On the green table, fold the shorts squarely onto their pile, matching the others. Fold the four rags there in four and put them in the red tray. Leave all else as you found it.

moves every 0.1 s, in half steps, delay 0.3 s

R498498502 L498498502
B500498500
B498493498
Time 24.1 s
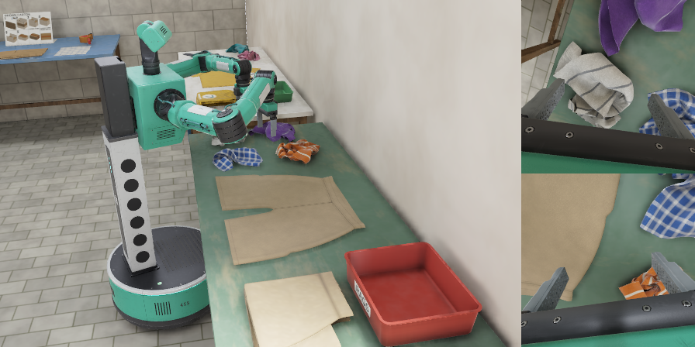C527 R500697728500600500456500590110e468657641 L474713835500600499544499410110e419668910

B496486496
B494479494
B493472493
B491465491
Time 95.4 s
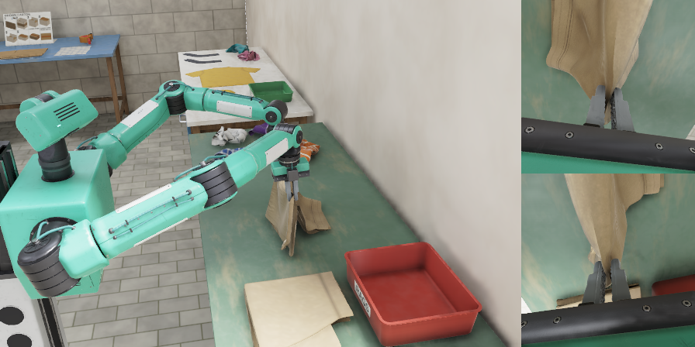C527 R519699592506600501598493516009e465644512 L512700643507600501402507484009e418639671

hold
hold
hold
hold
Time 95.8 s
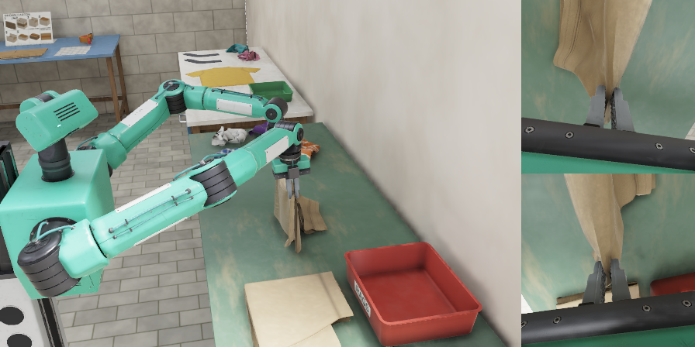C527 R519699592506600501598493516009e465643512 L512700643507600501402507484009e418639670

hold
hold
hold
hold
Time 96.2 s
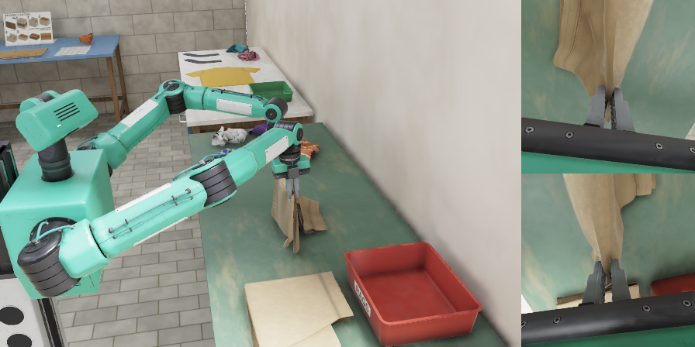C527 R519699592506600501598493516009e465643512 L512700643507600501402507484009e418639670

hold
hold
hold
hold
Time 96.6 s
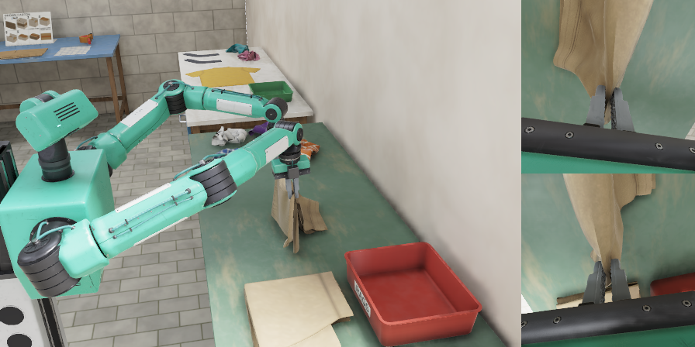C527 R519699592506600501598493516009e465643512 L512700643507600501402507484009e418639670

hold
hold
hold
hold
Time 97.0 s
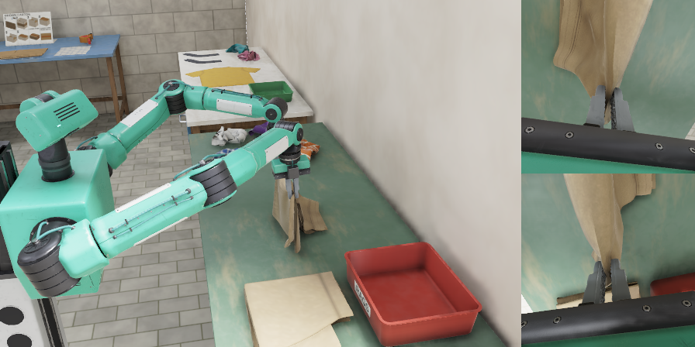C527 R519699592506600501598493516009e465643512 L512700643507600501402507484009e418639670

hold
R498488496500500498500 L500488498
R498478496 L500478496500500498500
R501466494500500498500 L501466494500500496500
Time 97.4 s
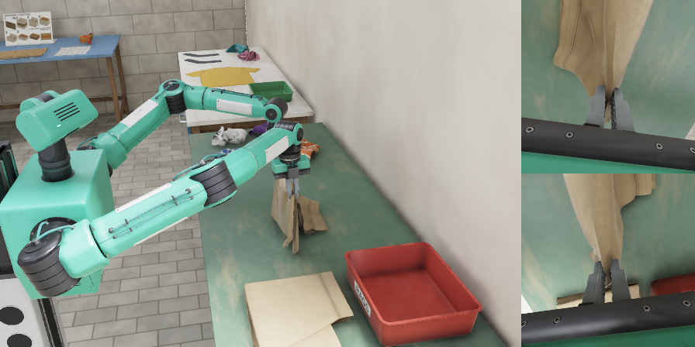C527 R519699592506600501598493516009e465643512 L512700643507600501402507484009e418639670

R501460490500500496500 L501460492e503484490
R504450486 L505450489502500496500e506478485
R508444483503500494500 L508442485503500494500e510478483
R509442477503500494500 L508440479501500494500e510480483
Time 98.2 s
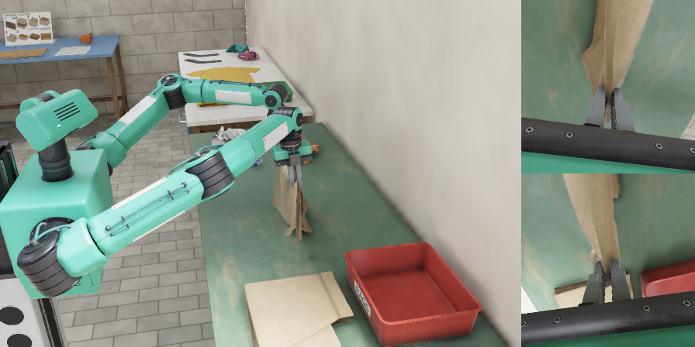C527 R522683588512599502598488516009e464634508 L515684639512599501402512484009e419632667

R515472443500500496500e505478458 L516470446
R516474435 L516472435500500496500e528482463
R516476427500500496500 L516474429501500494500e529480459
R517480423502500496500 L517478423501500494500e531484457
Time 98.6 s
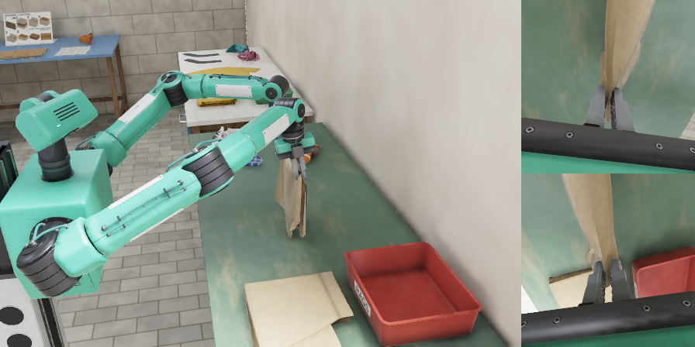C527 R525676580515599502598485516009e464629500 L518677631515599502402515484009e422629662

R517482421500500496500 L517482423500500496500e533490456
R517486421500500496500 L517486423500500496500e536490454
R515490425500500496500 L517490425501500494500e534492454
R514494427500500496500 L516492427e534496454
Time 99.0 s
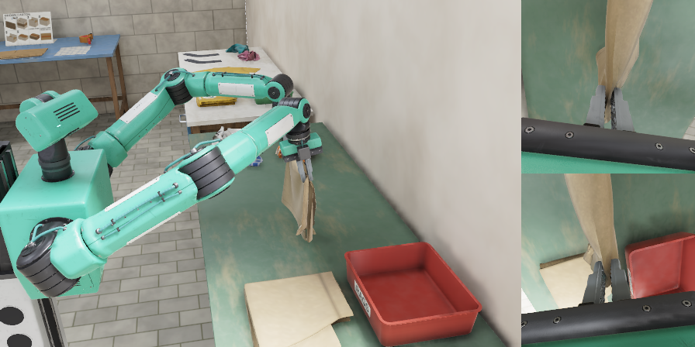C527 R529672566518598503597482516009e466624485 L522672617518598503403518484009e427624654

R514496429 L514496429500500496500e536498452
R514496429500502498500 L514498431e532498451
R514498429 L514498431500500496500
R514498429500500498500 L514496431
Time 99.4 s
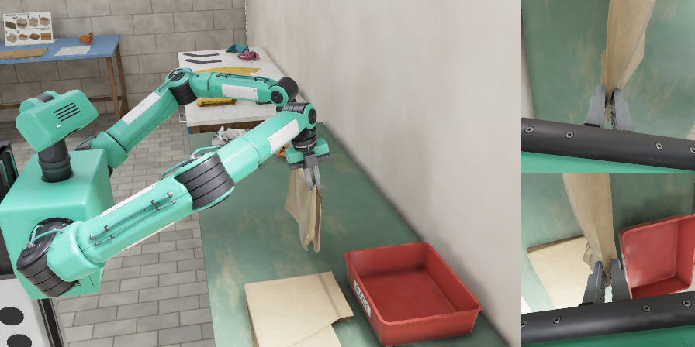C527 R533670550521598504596479516009e466623472 L526671601521598503404521484009e433623645

R512498429 L514496429
R512498431500500496500 L514496431502500498500e531500443
R512496429 L514496431502500496500e527498441
R512496429 L512496431500500496500e525500442
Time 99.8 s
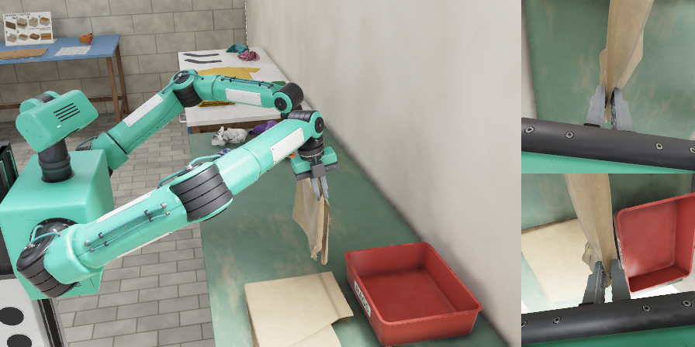C527 R536670534522598504596478516009e465623460 L530671585522597503404522484009e439622635

R512498431500500498500 L512498431e523506442
R514498433 L514496433500500498500
R514498431500500498500 L514498433500500496500
R514498431500500498500 L514498433
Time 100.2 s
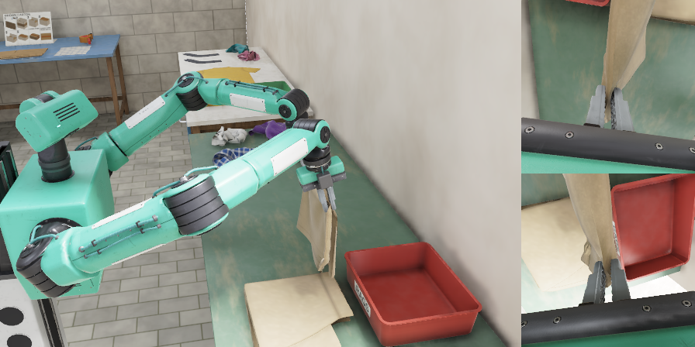C527 R539670521524597504596476516009e464624448 L532671572524597504404524484009e443621624

R512498433 L514498433
R514502433500500498500 L514500433500500498500e520514430
R514506435 L516506435500500496500e518514430
R513508441498500498500 L513508443e516518435
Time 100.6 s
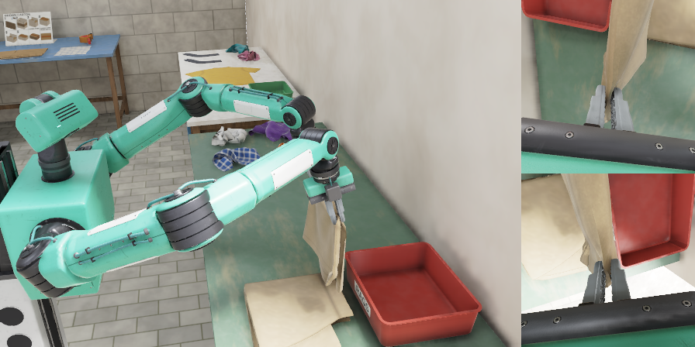C527 R543670507525597505595475516009e462626439 L536671558525597504405525484009e448623611

R510508451 L510508451e515522443
R509506459 L509506461500500498500e512522449
R506504468500500498500 L508506469e509518455
R505504476 L505506478
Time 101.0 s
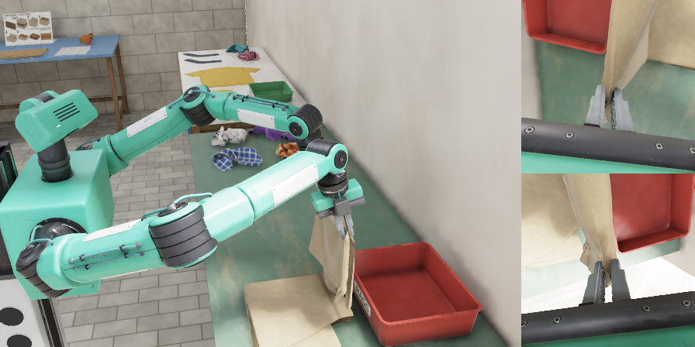C527 R546672493526596504595474516008e460628431 L539673545526596505405526484009e451626599

R502502484 L502500484
R499498492 L499498492
hold
hold
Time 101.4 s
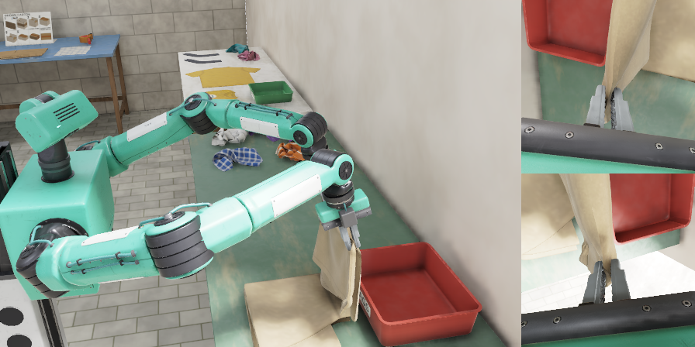C527 R548674486527596505595473516008e459630428 L542675538526596505405527484009e452628592

hold
hold
R498498502 L496498504500500498500
R498498504
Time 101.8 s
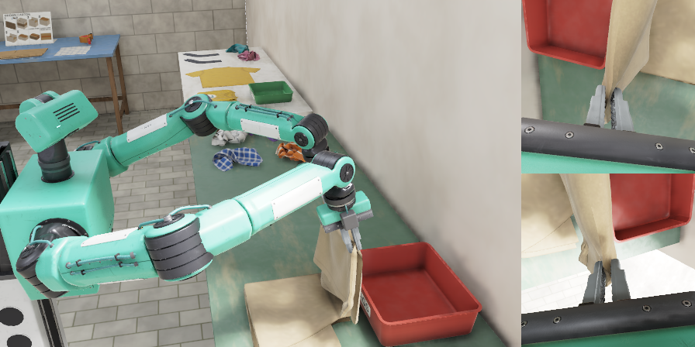C527 R548674486527596505595473516008e459630428 L542675537527596505405527484009e452628591

R497498506
hold
L498496502
hold
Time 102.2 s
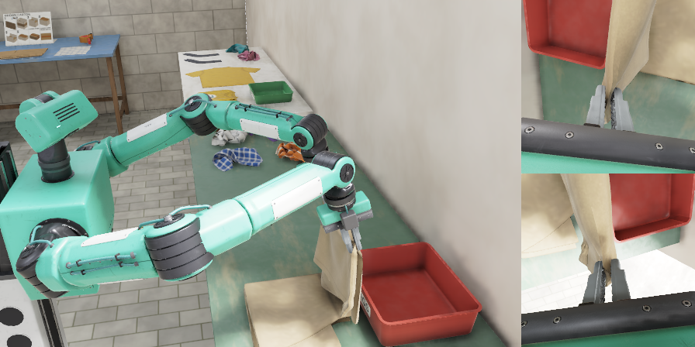C527 R548674486527596505595473516008e459630428 L541675537527596505405528485009e452628592

R496496502
hold
hold
hold
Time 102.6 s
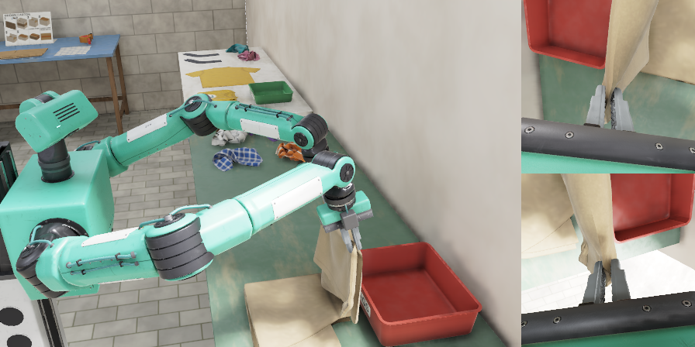C527 R548674486527596505595473516008e459630428 L542675537527596505405528484009e452628592

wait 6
R498498502500500498500 L496498502
R496502502500500496500 L494502501500500496500
R494508501501500494500 L492508501501500494500
R492516501501500488500e494502485 L490516503501500490500
R490524503502500484500 L488524501502500484500
R486530500504500482500 L486532500502500480500
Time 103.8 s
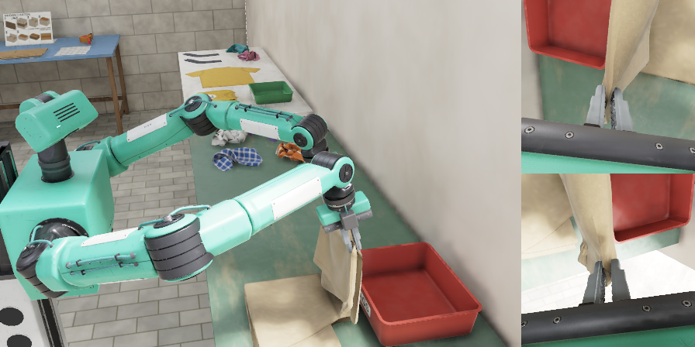C527 R548675486528596505594471516008e458630427 L541676537529596505406529484009e451627593

R484536498504500482500 L484536500502500480500
R482540498502500482500 L480538500504500482500
R482540500502500482500 L478540497504500484500e495492511
R480538500504500484500 L478538497502500484500e495492505
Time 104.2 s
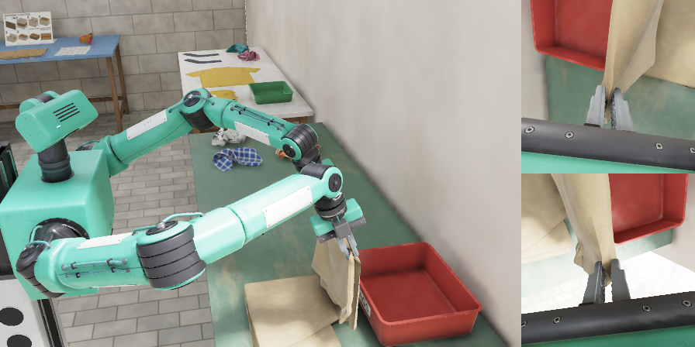C527 R546682486540591507590459515008e455632420 L539683537541591507410541485009e450625600

R476536497504498484500 L478538497502500484500e496494504
R474538497502498484500 L478538497502500484500e496494500
R474536497502500484500 L476536497502500484500
R474534497504500486500 L474534497502500486500
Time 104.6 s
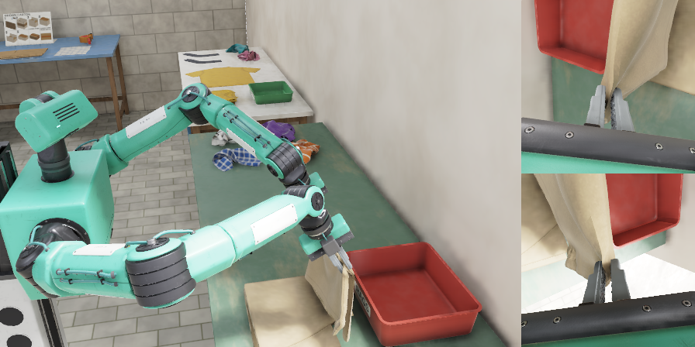C527 R543690486550586508585450514008e451635413 L535690536550586508415550486009e448622602

R474534497503500488500 L474534497504500486500
R472532497501500488500 L472532495503500488500
R470532497501500490500e490514483 L470532495501500490500
R466532496501500490500 L468532496501500490500
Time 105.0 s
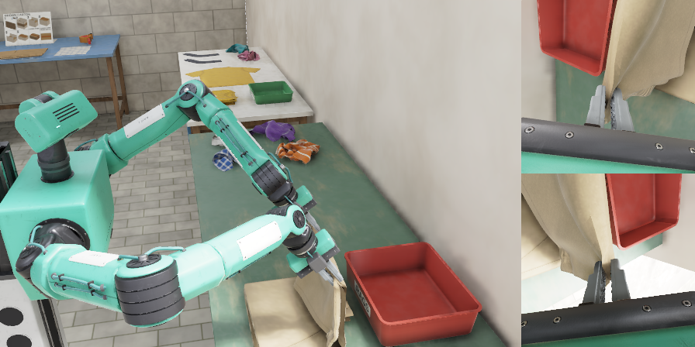C527 R538699484559580510579440513008e448639407 L530699535560580510422561487009e447620601

R466530496501500490500 L468532496501500490500e500498482
R468528494501500492500 L470526495501500492500
R474522495501500494500 L474522495501500494500
R480516498501500494500 L480516500501500494500
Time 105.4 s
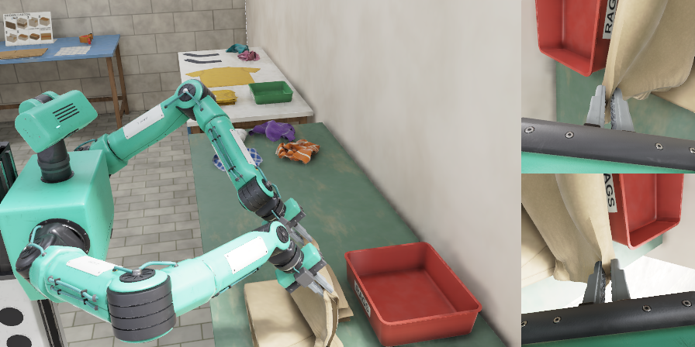C527 R532705483565575511574434512008e445643402 L525706534565575511426566488008e447619599

R484510500 L484510500
L490504501
R496498502
hold
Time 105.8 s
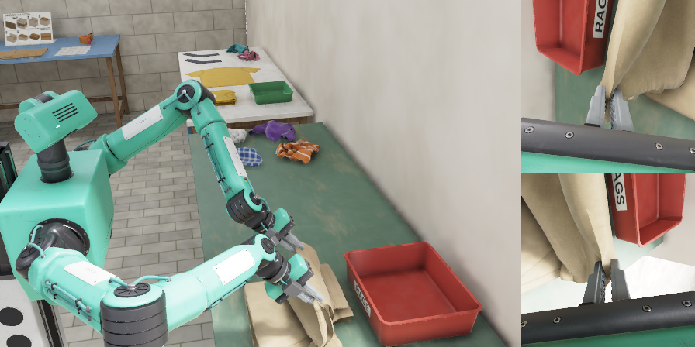C527 R528710482568572511571431512008e444646399 L521710533568572511429569488008e447619597

hold
hold
hold
L498498504
hold
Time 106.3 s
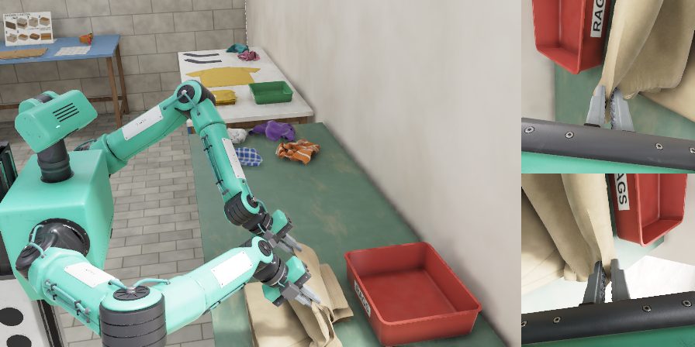C527 R527710482568572511571431512008e444646399 L520711533568572511429569488008e447619597

L498498504
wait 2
R504492502 L504492504
R512484503 L511484505
R521474507 L521474507
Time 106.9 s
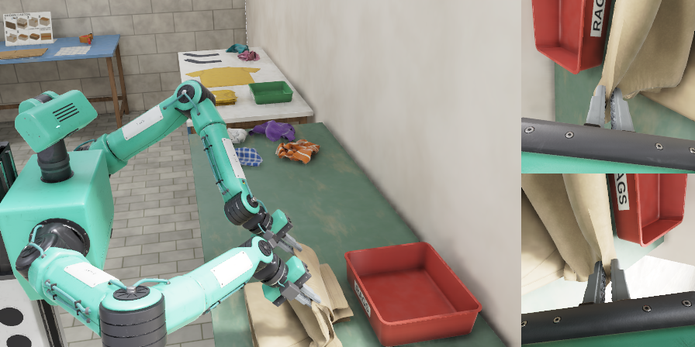C527 R527710482568572511571431512008e444646399 L520711533568572511429569488008e447619597

R529466507500500502500 L529466509500500502500
R535458510 L535458510e499498506
R539450511500500504500 L537450510500500504500e500498504
R537444508 L535446510e499498506
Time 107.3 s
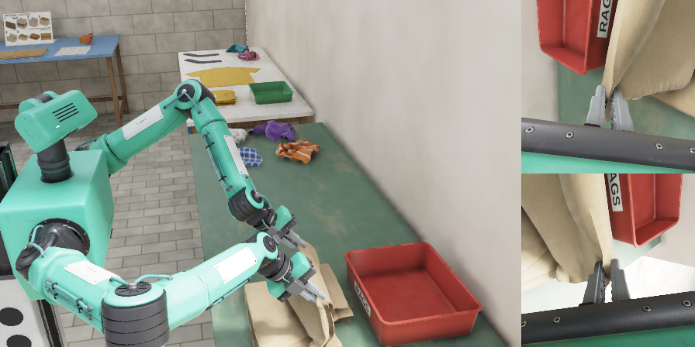C527 R532706483568573511572431512008e445644401 L524707534568573511428569488008e447619599

R535440508 L533442510e499500506
R529440507 L529440507e498498504
R527436507 L527436507e496496502
R525434507 L523434509e496494502
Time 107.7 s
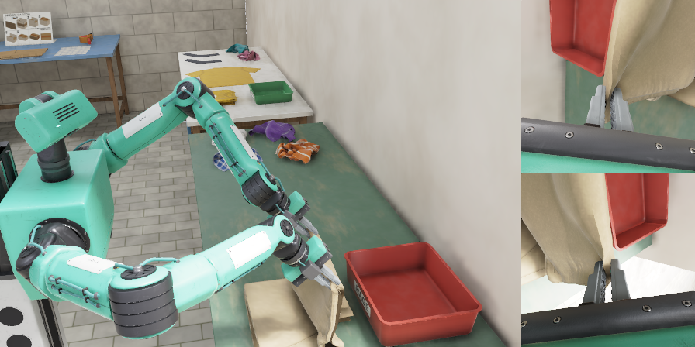C527 R540696485566574511573433512008e447639406 L533696536566574511427567488008e446618600

R523434509 L523432509e498496502
R525434509 L525434509e500498498
R527434507 L527436509e501500494
R531436508498500496500 L529436509500500496500e501500490
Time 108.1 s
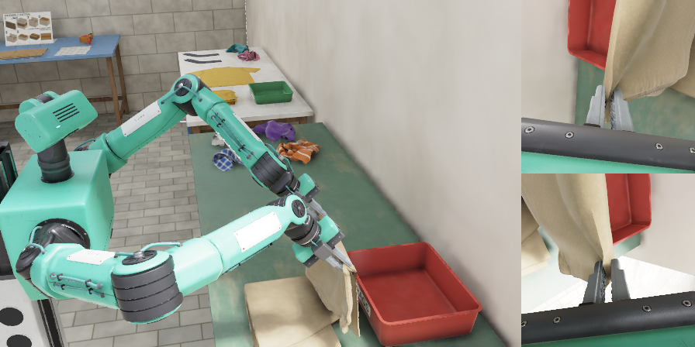C527 R547681486566574511573433512008e449634410 L539681537566574511427567488008e444616601

R533434508501500492500 L533436510501500492500e501502488
R537436510501502490500 L537438510501500492500e504504486
R541444511501502490500 L539444511501500492500e508510483
R547460511501500490500 L545460511501500490500e512518479
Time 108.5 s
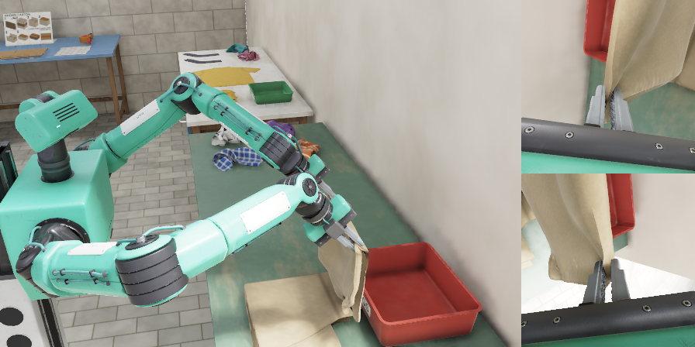C527 R553670488567573512572432512008e450630415 L545670539568573511428569488008e444615600

R551476512501500490500 L549476512501500488500e517526478
R551486510501500490500 L551486512501500488500e519528478
R545490509501500490500 L547490511501500490500e519530476
R535492508501500492500 L535492508501500492500e517528478
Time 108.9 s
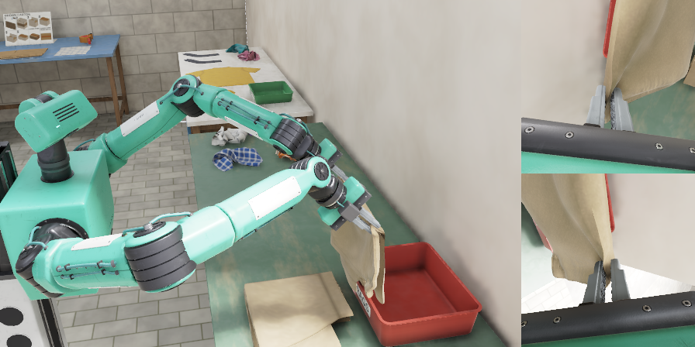C527 R563661489572568512568427511008e454629421 L555662540572568512432573489008e445617597

R523494507501500494500 L523496507501500494500e514524484
hold
R500496502 L500496504
hold
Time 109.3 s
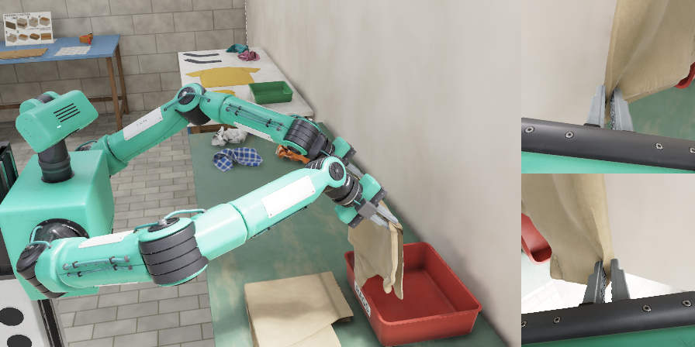C527 R572660491575565513564424510008e457630425 L564661542575565512436576489008e448621593

hold
hold
hold
hold
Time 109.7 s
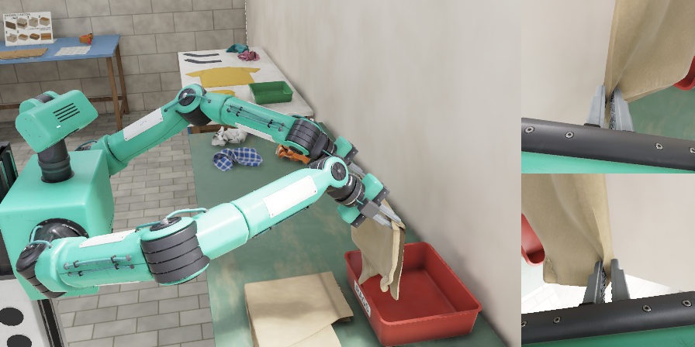C527 R572660491575564513564423510008e458630426 L564661542576564512437577490008e448621593

hold
hold
hold
hold
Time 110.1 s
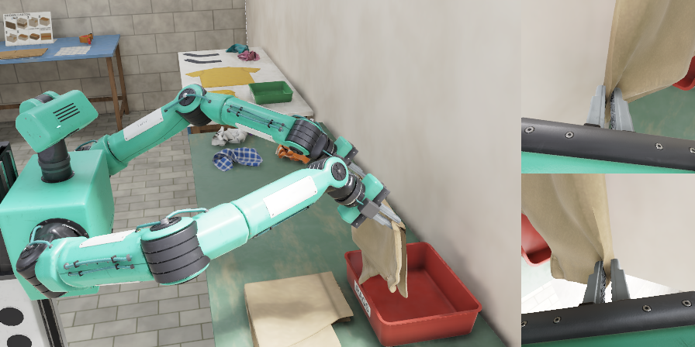C527 R572660491575564513564423510008e458630426 L565661542576564512437577490008e448621593

hold
hold
hold
hold
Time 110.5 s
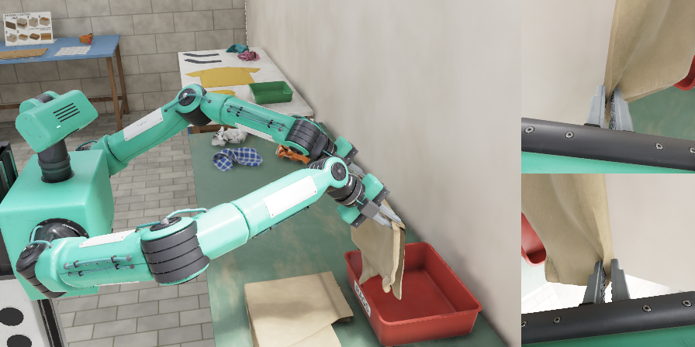C527 R572660491575564513564423510008e458630426 L565661542576564512437577490008e448621593

hold
hold
hold
hold
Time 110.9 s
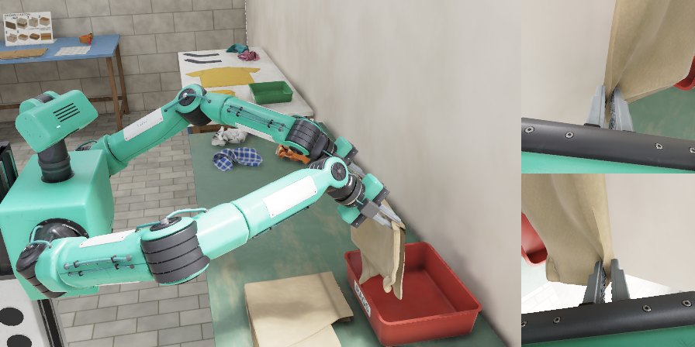C527 R572660491575564513564423510008e458630426 L565661542576564512437577490008e448621593

hold
hold
hold
hold
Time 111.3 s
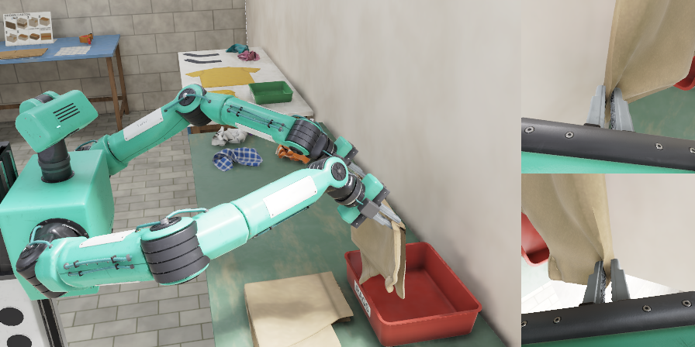C527 R572660491575564513564423510008e458630426 L565661542576564512437577490008e448621593

hold
hold
hold
hold
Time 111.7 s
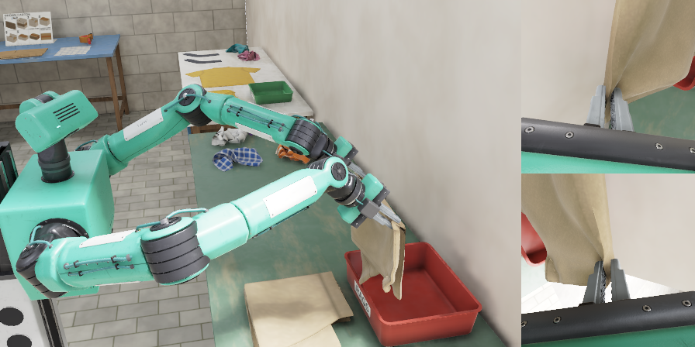C527 R572660491575564513564423510008e458630426 L565661542576564512437577490008e448621593

hold
R504490502 L504490502500500498500
R510482503500500496500 L510482503
R519478506501500494500 L519478506500500496500
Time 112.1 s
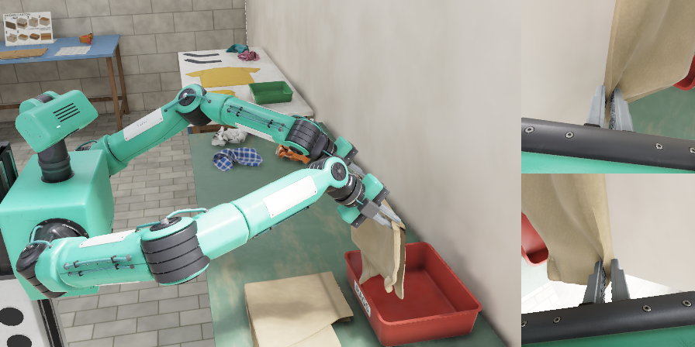C527 R572660491575564513564423510008e458630426 L565661542576564512437577490008e448621593

R525476507501500494500 L525476509501500492500
R533480508501500492500 L533480510501500490500
R537486508501500490500 L535488508501500490500
R537506508501500490500 L537506508503500490500
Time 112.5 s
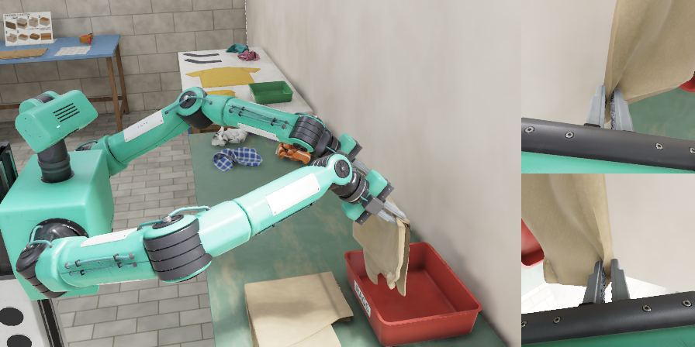C527 R577656492578562513561421510008e459630429 L570657543578562513439579490008e449624591

R533522508501500490500e521516527 L535520508503500490500
R515534506 L515534506501500494500
R496536504 L496538504
R478540499500500500500 L477540503
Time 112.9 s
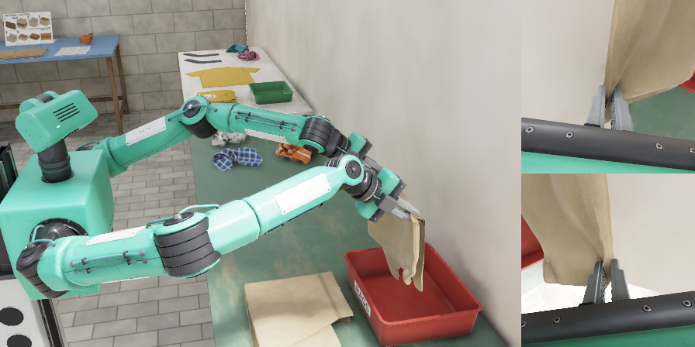C527 R585658493581557514557418509008e463632433 L577659544581557513443582491008e452630586

R470540499500500502500 L470542499500500500500e507510523
R466540496 L466538496500500504500e504508521
R466536494498500504500 L466536496
R462530496497500506500 L462530496500500504500
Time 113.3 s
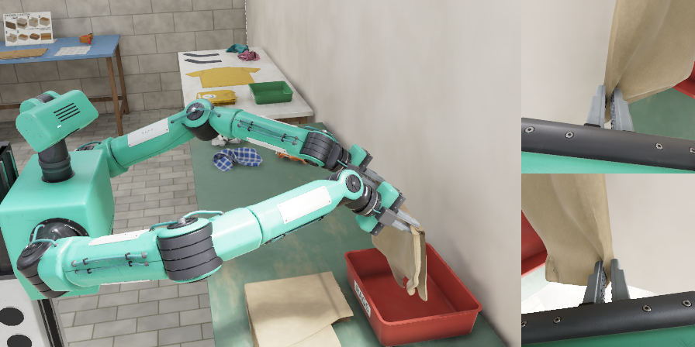C527 R582667493581557514556418509008e462634430 L575668544581557513444582491008e453631590

R458526495499500506500 L458528497500500504500
R458520497 L458520497500500504500
R462516496500500504500 L462514498500500504500
R470512497 L470510497
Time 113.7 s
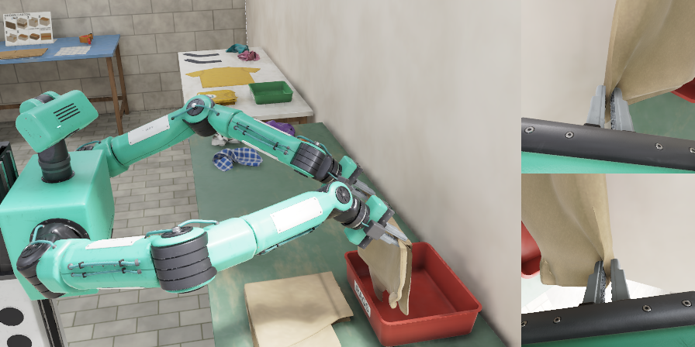C527 R575675492579560513559420510008e460635425 L568676542579559513441580491008e452629595

R480508498 L478508497498500502500
R488502501 L488502501
hold
hold
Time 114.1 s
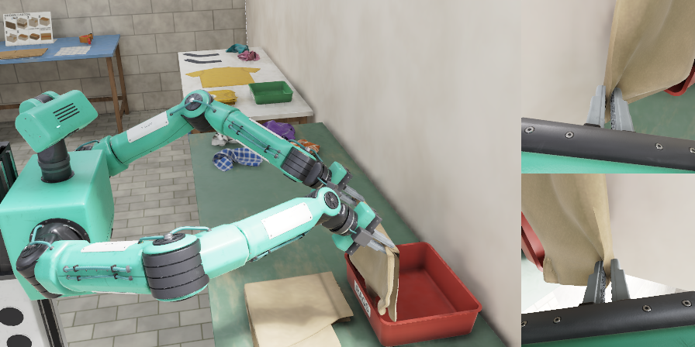C527 R570678490578561513560421510008e458636421 L562679541578561513440579490008e451627598

hold
hold
L496498502
R496494502
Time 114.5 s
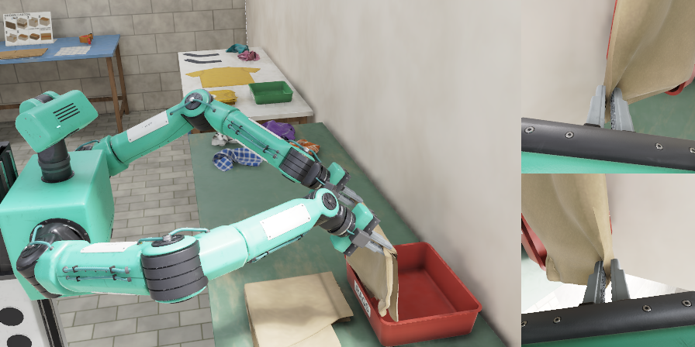C527 R569678491578561513561421510008e457636421 L562679542578561512439579490008e451627598

hold
hold
hold
hold
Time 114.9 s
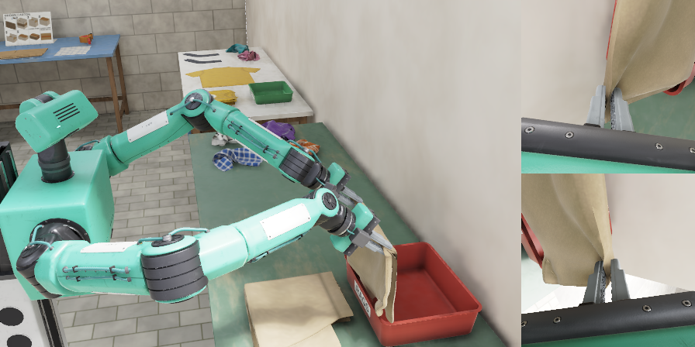C527 R569678490578561513561421510008e457636421 L562679541578561512439579490008e451627598

hold
hold
hold
hold
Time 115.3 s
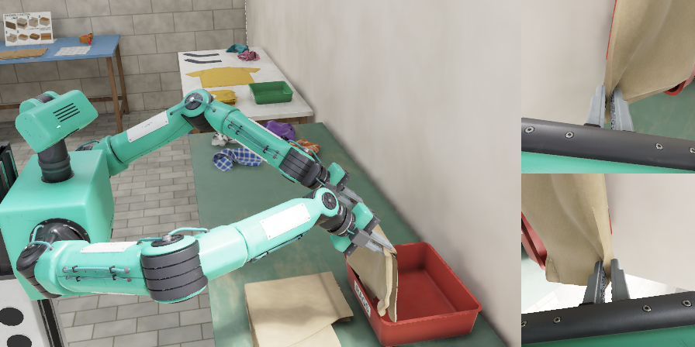C527 R569678490578561513561421510008e457636421 L562679541578561512439579490008e451627598

hold
hold
hold
hold
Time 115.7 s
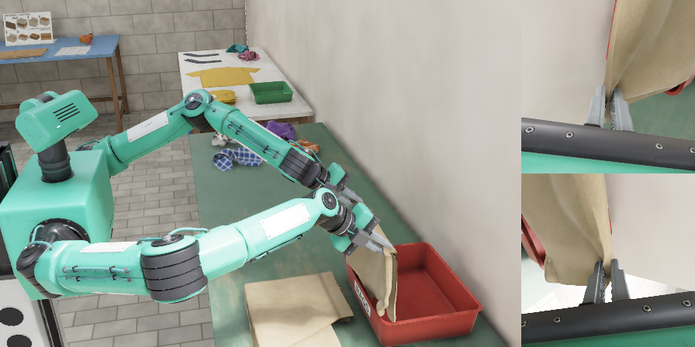C527 R569678490578561513561421510008e457636421 L562679541578561512439579490008e451627598

hold
hold
hold
hold
